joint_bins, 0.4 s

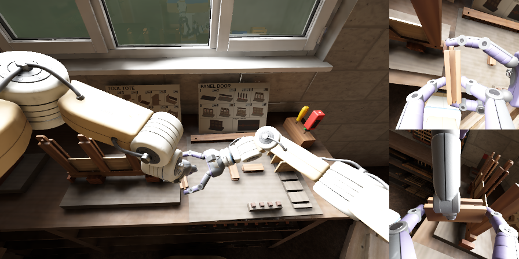R joints 47 13 -56 60 -62 18 88, 383 39 244, -14 90 -40, 92 27 29, 106, tips 0 -60 147, 0 63 148. L joints 95 -2 -112 107 -69 -24 -57, 373 42 255, 37 -9 -92, 23 -95 19, 19, tips 0 16 145, 0 -19 146. Torso joints 712. Base. Head 0 46. Camera 97 -1 763, 69 0 -72, 0 -100 0

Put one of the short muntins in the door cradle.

125 124 143 125 116 119 121 183 128 128 128 128 128 128 121 132 140 128 115 124 125 8 128 128 128 128 128 128 97 128 128 128 128 128
